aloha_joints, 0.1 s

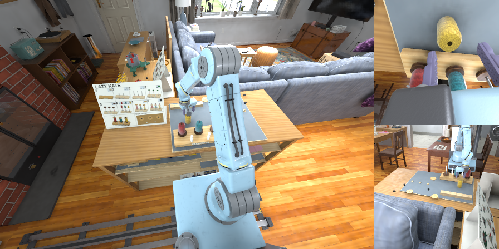R joints -4 39 9 102 -21 46 -13, 570 87 121, 0 0 -100, 31 -95 0, 59. Torso joints 535. Base. Head -10 52. Camera 14 171 716, 61 -11 -79, -18 -98 0
[-0.065, 0.679, 0.151, 1.781, -0.364, 0.809, -0.228, 0.82, 0.535, 0.000, 0.000, 0.000, -0.176, 0.906]

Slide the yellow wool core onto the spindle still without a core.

[-0.067, 0.695, 0.148, 1.781, -0.362, 0.790, -0.220, 0.82, 0.535, 0.000, 0.000, 0.000, -0.176, 0.906]
